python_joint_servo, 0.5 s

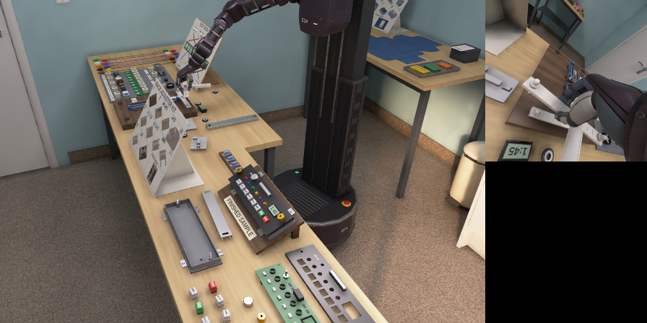R joints 45 59 -74 81 29 -48 78, 519 -385 880, 1 0 -100, 86 -51 1, 17, tips 13 23 104, 20 52 106, 5 52 105, -8 35 48, -17 32 45. Torso joints 792. Base. Camera 1474 1240 1707, -52 -65 -55, -78 63 0
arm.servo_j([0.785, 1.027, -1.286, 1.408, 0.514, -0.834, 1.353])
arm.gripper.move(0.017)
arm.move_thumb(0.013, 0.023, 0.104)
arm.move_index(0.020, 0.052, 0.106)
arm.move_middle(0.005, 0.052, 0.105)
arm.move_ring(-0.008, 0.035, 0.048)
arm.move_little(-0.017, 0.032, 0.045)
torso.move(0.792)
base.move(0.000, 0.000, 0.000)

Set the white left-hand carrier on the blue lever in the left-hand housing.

arm.servo_j([0.786, 1.028, -1.286, 1.416, 0.511, -0.842, 1.356])
arm.gripper.move(0.002)
arm.move_thumb(0.015, 0.042, 0.098)
arm.move_index(0.018, 0.042, 0.102)
arm.move_middle(0.005, 0.043, 0.102)
arm.move_little(-0.017, 0.033, 0.046)
base.move(0.015, -0.082, 0.189)
